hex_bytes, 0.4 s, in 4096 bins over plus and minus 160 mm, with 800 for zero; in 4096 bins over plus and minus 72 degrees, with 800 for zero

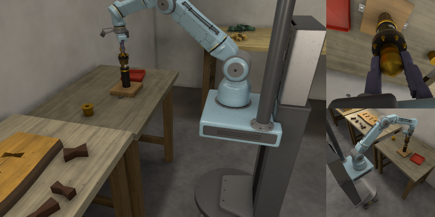R -235 387 1353, 1 100 0, 29 0 -96, 28. Base. Camera 1419, -1 49 87, 100 3 0

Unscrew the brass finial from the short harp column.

77F83D7FE8037FA29EFFF800800800
